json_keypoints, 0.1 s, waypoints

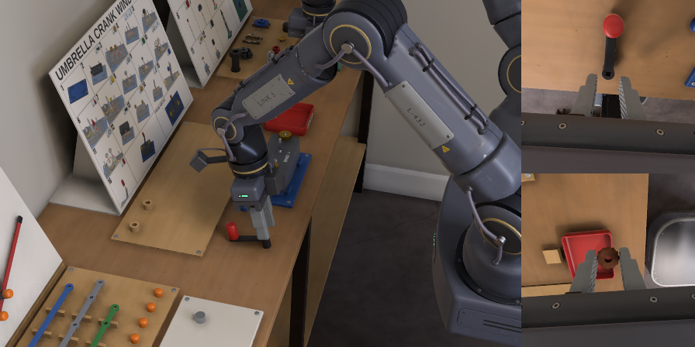R 494 -353 110, 0 0 -100, -100 -3 0, 26. L 466 100 40, -22 0 -98, 3 -100 0, 26. Base. Camera 147 1218 1010, 23 -77 -59, -96 -29 1
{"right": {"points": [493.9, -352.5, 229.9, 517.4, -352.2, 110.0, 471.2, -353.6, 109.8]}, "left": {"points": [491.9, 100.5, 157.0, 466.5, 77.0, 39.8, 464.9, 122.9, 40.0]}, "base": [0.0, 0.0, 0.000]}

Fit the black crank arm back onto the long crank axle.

{"right": {"points": [494.8, -353.1, 229.8, 512.6, -352.6, 109.8, 476.0, -353.8, 109.9]}, "left": {"points": [491.8, 100.5, 131.0, 466.5, 77.0, 13.8, 464.9, 122.9, 14.0]}, "base": [0.5, -0.3, 0.000]}
